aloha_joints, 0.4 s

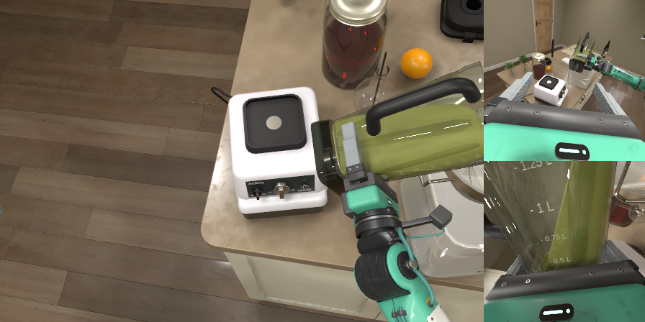R joints 16 55 -17 127 7 -34 -65, 628 -301 368, 97 25 -1, 10 -43 -90, 106. L joints 50 27 10 141 -96 95 15, 429 180 572, 56 -80 -21, -82 -57 -5, 110. Torso joints 827. Camera 237 -265 1146, 39 18 -90, 18 -98 -11
[0.875, 0.479, 0.177, 2.469, -1.677, 1.654, 0.253, 1.00, 0.271, 0.964, -0.304, 2.221, 0.117, -0.597, -1.132, 0.96, 0.827]

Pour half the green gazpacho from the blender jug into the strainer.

[0.873, 0.479, 0.180, 2.471, -1.674, 1.654, 0.254, 1.00, 0.287, 0.956, -0.292, 2.233, 0.146, -0.619, -1.104, 0.77, 0.828]
